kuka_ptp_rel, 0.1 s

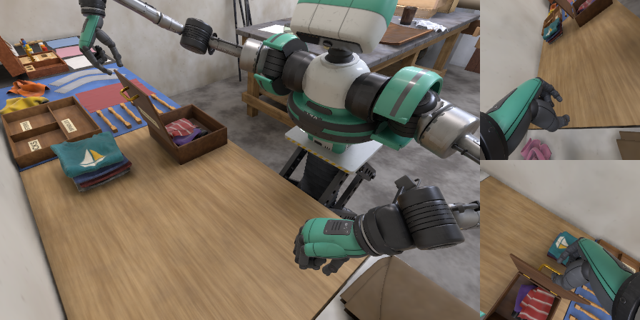R joints 118 59 -72 52 93 -109 1, 511 -459 354, -37 25 -90, 93 9 -36, 12, tips 15 28 124, 15 66 125, 6 44 75, -10 40 66, -22 39 59. L joints 73 78 -53 108 112 -71 -45, 470 273 183, 9 0 -100, -34 94 -3, 19, tips 15 -23 125, 15 -71 126, 7 -44 74, -10 -40 66, -21 -39 59. Torso joints 225. Base. Camera 749 384 641, -51 -59 -63, -75 66 0

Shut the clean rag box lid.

R: PTP_REL {A1 -1.05, A2 -1.78, A3 -0.70, A4 -3.15, A5 -1.05, A6 0.07, A7 -0.21}
R: GRIP(12.0)
L: PTP_REL {A1 -0.02, A2 0.06, A3 0.01, A4 0.02, A5 0.05, A6 0.02, A7 -0.05}
L: GRIP(19.5)
